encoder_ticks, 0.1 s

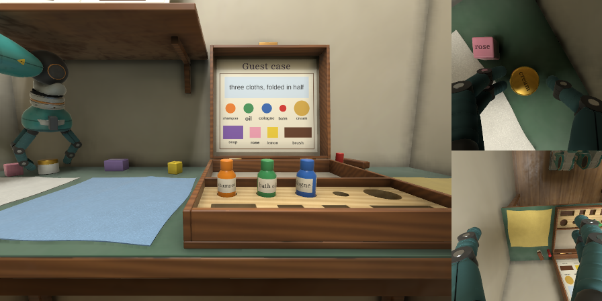R joints 160 17 67 99 41 116 -15, 283 -420 371, 0 0 -100, 0 100 0, 126, tips 0 -75 146, 12 74 147, -12 74 147. L joints 110 76 -78 70 -102 80 -14, 663 465 33, 21 28 -94, 82 -58 1, 55, tips 0 36 145, 12 -36 147, -12 -36 146. Torso joints 336. Base. Head 0 7. Camera 181 0 118, 99 0 -12, 0 -100 0
3866,2241,2807,3180,2519,3363,1877,126,0,-75,146,12,74,147,-12,74,147,3295,2917,1156,2842,892,2963,1885,55,0,36,145,12,-36,147,-12,-36,146,336,0,0,2048,2047,2126

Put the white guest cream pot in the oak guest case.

3866,2241,2807,3180,2519,3363,1877,126,0,-75,146,12,74,147,-12,74,147,3295,2917,1156,2843,892,2962,1886,46,0,31,145,12,-31,147,-12,-31,146,336,0,0,2048,2046,2127
